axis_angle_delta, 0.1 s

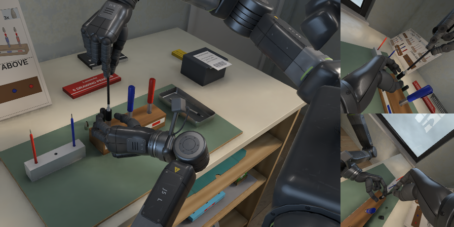R 524 -42 1021, -1 6 -100, -7 100 6, 0, tips 15 40 125, 16 55 126, 7 44 68, -10 41 61, -21 39 55. L 520 -41 891, 85 -49 -21, -50 -87 0, 25, tips 14 -27 125, 23 -66 125, 6 -67 125, -10 -40 66, -21 -39 60. Base. Camera 136 432 1376, 35 -72 -60, -85 -51 12

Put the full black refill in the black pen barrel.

right position: 0.0 -0.1 -2.2; thumb: 0.1 0.7 -0.2; index: 0.1 -0.7 -0.2; middle: 0.0 0.0 0.0; ring: 0.0 0.0 0.0; little: 0.0 0.0 0.0
left position: 0.0 0.0 0.0; gripper: 2.5; thumb: 0.0 0.0 0.0; index: 0.0 0.1 0.0; middle: 0.0 0.0 0.0; ring: 0.0 0.0 0.0; little: 0.0 0.0 0.0
base: 0.0 0.0 0.0
